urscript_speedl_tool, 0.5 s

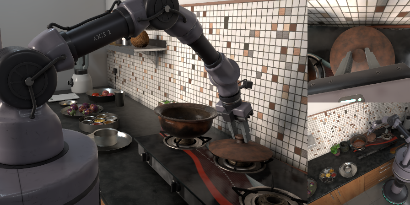R 306 390 997, 34 90 27, 66 -3 -75, 37. Camera 559, 0 26 97, 100 0 0

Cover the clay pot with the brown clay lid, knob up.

speedl(in_tool([0.032, 0.013, -0.074, 0.02, 0.04, 0.01]), a=5)
rq_move(194)
